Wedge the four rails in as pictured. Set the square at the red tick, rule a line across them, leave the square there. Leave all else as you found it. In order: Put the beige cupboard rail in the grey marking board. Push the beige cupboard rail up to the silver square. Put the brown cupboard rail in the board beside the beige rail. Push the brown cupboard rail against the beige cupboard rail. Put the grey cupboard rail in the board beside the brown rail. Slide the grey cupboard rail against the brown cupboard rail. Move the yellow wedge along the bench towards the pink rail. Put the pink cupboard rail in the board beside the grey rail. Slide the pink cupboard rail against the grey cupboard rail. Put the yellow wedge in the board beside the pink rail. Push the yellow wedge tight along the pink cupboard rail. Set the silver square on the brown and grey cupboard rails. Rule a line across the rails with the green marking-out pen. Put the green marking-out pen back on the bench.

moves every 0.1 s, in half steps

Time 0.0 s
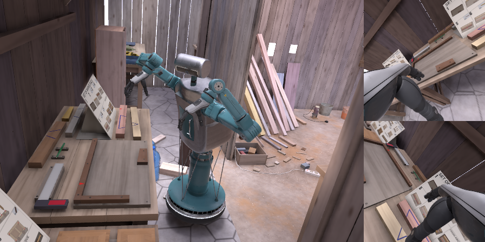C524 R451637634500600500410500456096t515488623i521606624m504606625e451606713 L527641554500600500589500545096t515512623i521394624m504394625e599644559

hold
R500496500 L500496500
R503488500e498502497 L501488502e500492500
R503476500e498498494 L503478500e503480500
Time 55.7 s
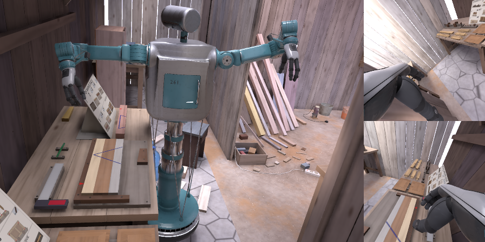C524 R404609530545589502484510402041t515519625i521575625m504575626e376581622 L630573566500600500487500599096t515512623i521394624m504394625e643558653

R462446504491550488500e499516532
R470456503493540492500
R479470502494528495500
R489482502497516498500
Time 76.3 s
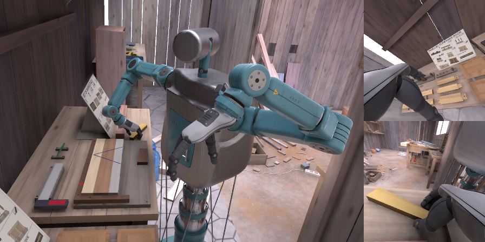C524 R451691615507586550596507474039t515521625i521572625m504576626e451598631 L517587382500600500584500554096t515512623i521394624m504394625e601571408

R498472501m500497500
R498458501500502500500
R496450505500508500500
R492448511497516499500
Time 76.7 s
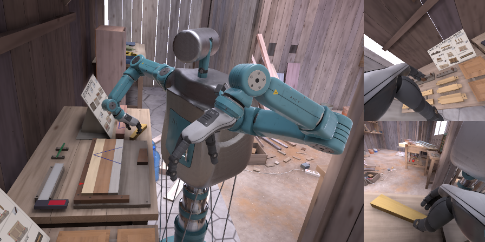C524 R450682616509587549595507470037t515521625i521572625m504573626e455594634 L517587382500600500584500554096t515512623i521394624m504394625e601571408

R486458521494530501500
R482472530492542502500t500498499i500503500m501502499
R479484538490550503500t500492499i500508500m501507499e534484518
R477490542491556505500t500487500i500513500m500513500e531492515
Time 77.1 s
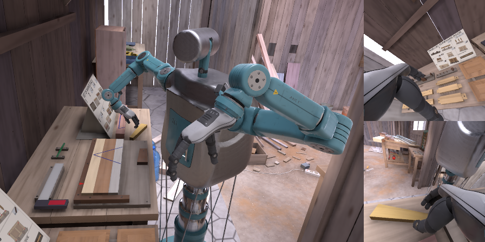C524 R447677622521590538581506441045t515517624i521577625m504577625e462589637 L517587382500600500584500554096t515512623i521394624m504394625e601571408

R478494543492560506500t500488500i500511500
R478496543490562507500
R479496545491562509500m500503500
R479496545494560510500
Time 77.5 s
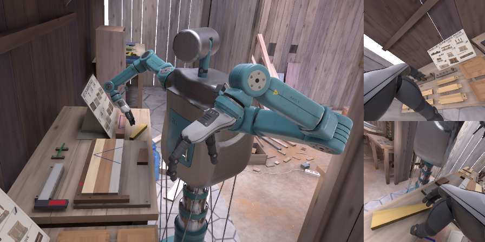C524 R442676631530593520545505411064t515507624i521586625m504586625e467587640 L517587382500600500584500554096t515512623i521394624m504394625e601571408

R479494545495560512500
R479494545495560512500
R480496544498560513500
R479496543499560512500
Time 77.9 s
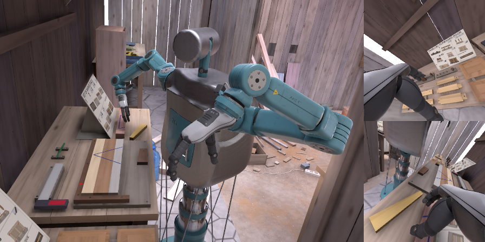C524 R437675640527596504501504400065t515507624i521586625m504587625e472587642 L517587382500600500584500554096t515512623i521394624m504394625e601571408

R480494544499562512500e548514513
R482494543500562513500e561524517
R484496542502560512500e569532515
R483496541504560512500e572536512
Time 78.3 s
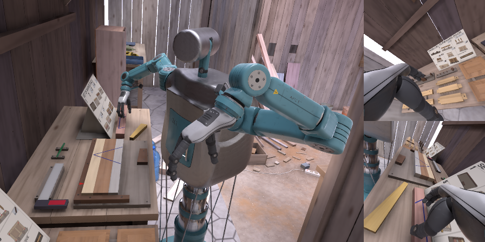C524 R433674649518598494456503410065t515507624i521586625m504587625e483591645 L517586382500600500584500554096t515512623i521394624m504394625e601571408

R480496540506562511500e569530506
R480496540506562511500e563518503
R483494541507560510500e553502501
R482496539509560509500e545484499
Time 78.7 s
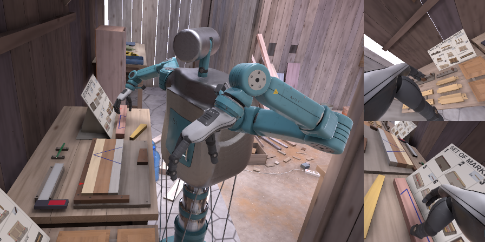C524 R429673657508599493421502439065t515507624i521586625m504587625e496595646 L517587382500600500584500554096t515512623i521394624m504394625e601571408

R481496537509560509500
R481498537511558508500
R484510533510550506500
R486520525507540505500
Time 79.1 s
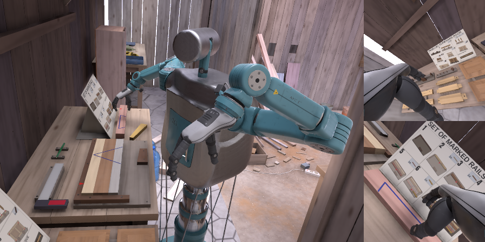C524 R425674665501600498403500475065t515507624i521586625m504587625e502591646 L517586382500600500584500554096t515512623i521394624m504394625e601571408

R491528516506528503500
R494530510504516500500
R498526505503508501500
R501518502
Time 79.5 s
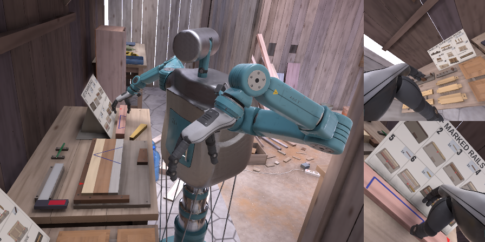C524 R423679667500600500401500487065t515507624i521586625m504587625e500593646 L517587382500600500584500554096t515512623i521394624m504394625e601571408

R502510499500500500500
hold
hold
hold
R500506500
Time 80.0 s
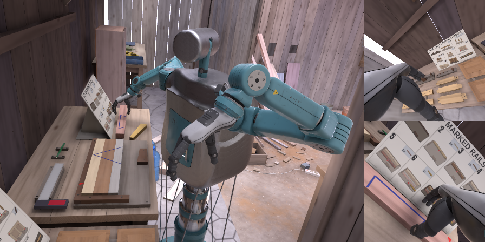C524 R424680667500600500401500487065t515507624i521586625m504587625e500594646 L517587382500600500584500554096t515512623i521394624m504394625e601571408

R500512500
R501524502
R501532502
R500536500
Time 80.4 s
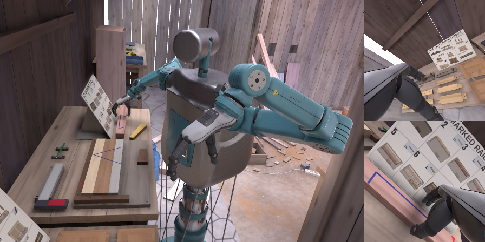C524 R424685667500600500401500486065t515507624i521586625m504587625e500597646 L517587382500600500584500554096t515512623i521394624m504394625e601571408

R500534500t501504500i500497500m500497500
R500524500t501509500i500491500m500492500
R500514500t500513500i500488500m500488500
R500506500t500512500i500488500m500488500
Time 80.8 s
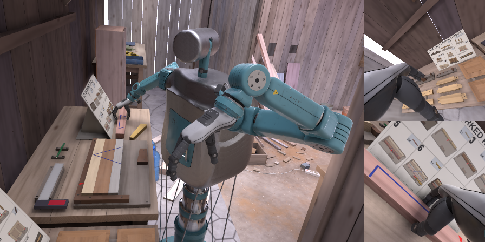C524 R424690667500600500401500486050t515514624i521579625m504580625e499602645 L517587382500600500584500554096t515512623i521394624m504394625e601571408

Rt500503500i500498500m500499500
Rt501515498i500491499m500498499
Rt502529493i500483496m500494497
Rt503535490i500478495m500490497
Ri499478494
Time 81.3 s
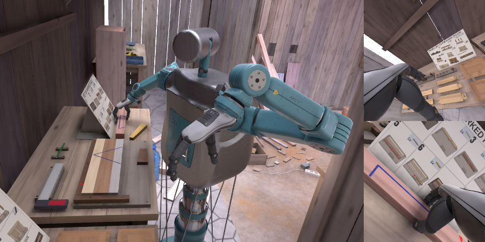C524 R424691667500600500401500487044t516518624i521577625m504577625e499602645 L517587382500600500584500554096t515512623i521394624m504394625e601571408

Rt503536489i499474493m500486497
R500494500
R503484501
R504464500
R509448500500496500500
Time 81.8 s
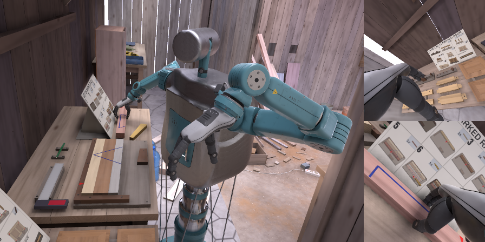C524 R424687667500600500401500487044t515518625i521576625m504576625e500599645 L517586382500600500584500554096t515512623i521394624m504394625e601571408

R519436501500488500500t503535489i500477494m501488497
R529432503500480500500t502534490m501489497
R540436504500470500500t502533490
R552444504498460501500i499478494
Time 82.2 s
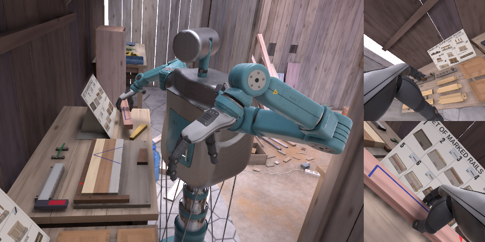C524 R430674668500600501404500472044t515518625i521576625m504577625e507593645 L517586382500600500584500554096t515512623i521394624m504394625e601571408

R562452506498450501500t502532491i499478495
R568456505500444500500m500489497
R571458506500442500500
R571458506499442498500
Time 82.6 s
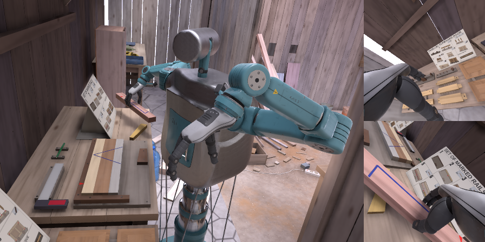C524 R444664669500600501422500438044t515518625i521576625m504577625e513594644 L517586382500600500584500554096t515512623i521394624m504394625e601571408

R566462501499442498500
R562468497499442498500e497484499
R553476485499442498500t503531491i499479495m500490497e495486503
R546486471499442498500e502484499
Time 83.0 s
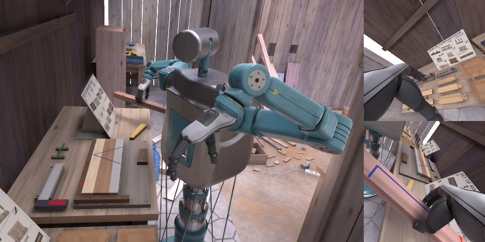C524 R458658668500600501455501411044t515517625i521576625m504577625e513591644 L517586382500600500584500554096t515512623i521394624m504394625e601571408

R537498458500442500500e506488499
R529508448499442498500e504494500
R525512444499444498500e504494500
R523514440498444501500e506492499
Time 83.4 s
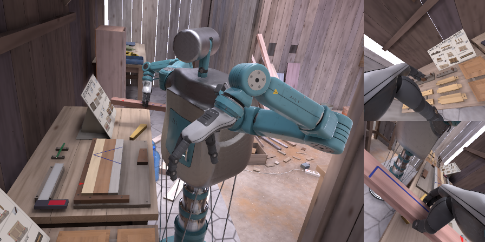C524 R464659658500600501496501400044t516517625i521576625m504577625e515589644 L517586382500600500584500554096t515512623i521394624m504394625e601571408

R521514437498442501500e504490498
R518512432499442498500
R512512424499444498500
R504512414500444500500
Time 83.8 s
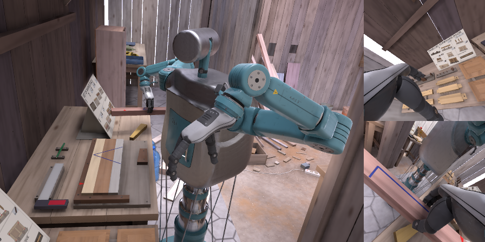C524 R468663643500600500538500408044t516517625i521576625m504577625e515587643 L517586382500600500584500554096t515512623i521394624m504394625e601571408

R498512402500444500500
R493510393499444498500
R489510388497444499500
R487510385498444501500
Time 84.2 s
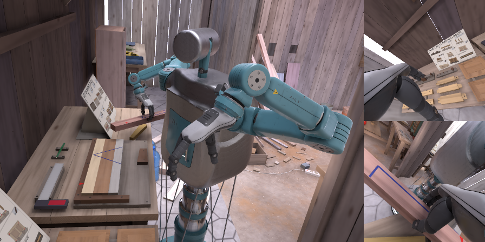C524 R467666621500600501573500432044t516518625i521576625m504577625e507586645 L517586382500600500584500554096t515512623i521394624m504394625e601571408

R488508382500446500500
R488506382499448498500e393522502
R488504382497454499500e380528491
R487502380498460501500e364528474
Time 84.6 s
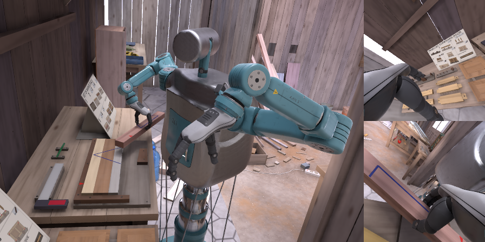C524 R464668595500600501594500465044t516518625i521576625m504577625e484590645 L517586382500600500584500554096t515512623i521394624m504394625e601571408

R489502377498466501500e357524460
R489500377498470501500
R489498377499474498500
R490496374499474498500
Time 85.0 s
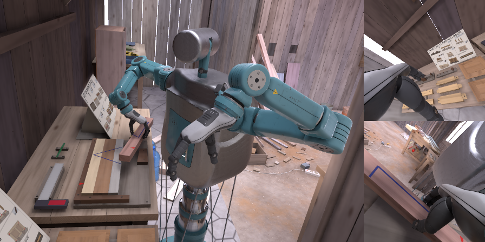C524 R462669569500600501599500488044t516518625i521576625m504577625e452595631 L517586382500600500584500554096t515512623i521394624m504394625e601571408

R488498375498474501500
R488502379498476501500t501531491e395508370
R490508395497480499500
R492516412497484499500
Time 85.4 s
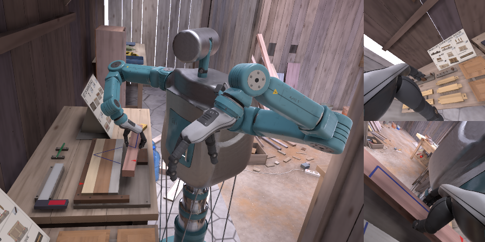C524 R460670544500600501600500507044t515518625i521576625m504577625e429598604 L517587382500600500584500554096t515512623i521394624m504394625e601571408

R494522438498488501500
R496522462498492501500
R497518481
R499512494
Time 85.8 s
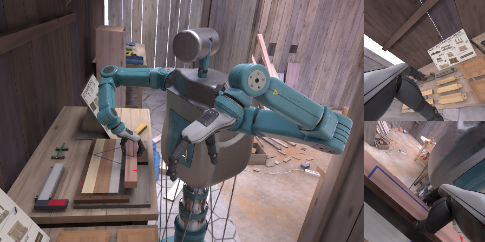C524 R460675534500600500599500513044t515518624i521576625m504577625e425602592 L517587382500600500584500554096t515512623i521394624m504394625e601571408

R498506501
hold
hold
hold
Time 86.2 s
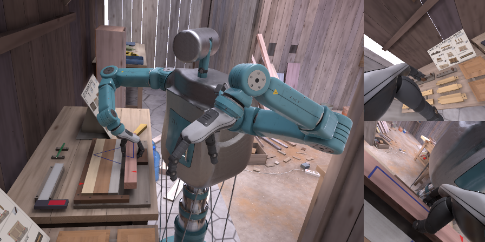C524 R459676534500600500599500513044t515518624i521576625m504577625e425602592 L517587382500600500584500554096t515512623i521394624m504394625e601571408

R500504500
R498514501500502500500
R498524501
R498530501
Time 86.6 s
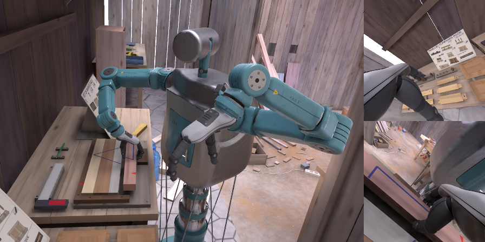C524 R459679534500600500599500512044t515518624i521576625m504577625e425604592 L517587382500600500584500554096t515512623i521394624m504394625e601571408

R499532498
R503528496e499512485
R504518491e496504484
R505508488
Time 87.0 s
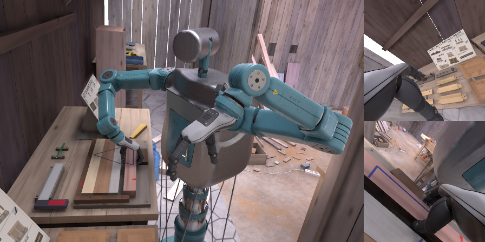C524 R459686533500600500599500513044t515518624i521576625m504577625e425606589 L517587382500600500584500554096t515512623i521394624m504394625e601571408

R503502489t503532491
R501502493t502524494i500484496m501492498
Rt500508499i500494499m500497500
Rt499499500i500501500m500501500
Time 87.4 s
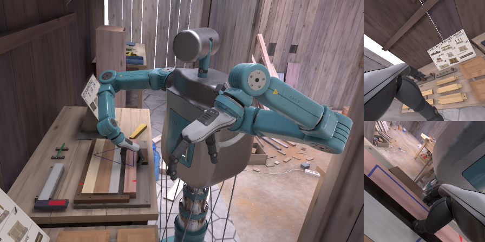C524 R460686532500600500599500512045t516517624i521576625m505577625e424607587 L517586383500600500584500554096t515512623i521394624m504394625e601571408

Rt499499500i499501500m499501500
R500500496t499498500i499502500m499502500
Rt499498500i499502500m500502500
Rt500494500i500505500m500505500
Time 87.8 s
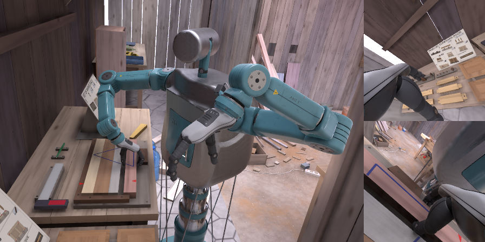C524 R460686532500600500599500512050t515515625i521579625m504579625e424607587 L517587382500600500584500554096t515512623i521394624m504394625e601571408

Rt500496500
Rt500498500i500502500m500502500
Ri500499500m500499500
hold
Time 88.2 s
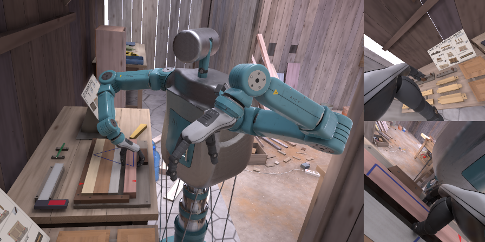C524 R460686532500600500599500512055t515512625i521582625m504582625e424607587 L517587382500600500584500554096t515512623i521394624m504394625e601571408

R501500502501500506500
R501498502499500514500
R505494502497500524500
R509492504496502531500t501500500
